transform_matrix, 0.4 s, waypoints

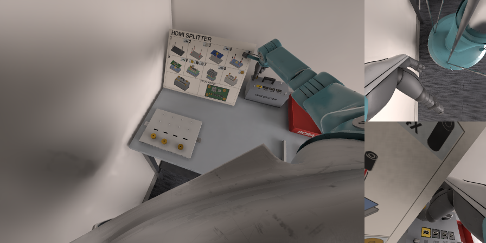R 492 -658 951, 0 0 -100, 42 -91 0, 20, tips 15 23 124, 15 71 126, 6 44 74. L -22 257 644, -71 0 -70, -70 3 71, 96, tips 15 12 123, 21 -106 124, 4 -106 125. Base. Head -26 57. Camera 94 -30 1480, 49 -23 -84, -43 -90 0
right matrix: 0.908 0.418 0.001 0.492 0.418 -0.908 0.000 -0.658 0.001 0.000 -1.000 0.951; gripper: 0.020; thumb: 0.015 0.023 0.124; index: 0.015 0.071 0.126; middle: 0.006 0.044 0.074
left matrix: -0.018 -0.703 -0.711 -0.022 -1.000 0.028 -0.003 0.257 0.022 0.711 -0.703 0.644; gripper: 0.096; thumb: 0.015 0.012 0.123; index: 0.021 -0.106 0.124; middle: 0.004 -0.106 0.125
base: 0.000 0.000 0.000
head: -0.445 1.001

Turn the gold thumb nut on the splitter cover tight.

right matrix: 0.689 0.725 -0.002 0.492 0.725 -0.689 0.001 -0.658 -0.001 -0.002 -1.000 0.950; index: 0.015 0.070 0.125
head: -0.443 1.001
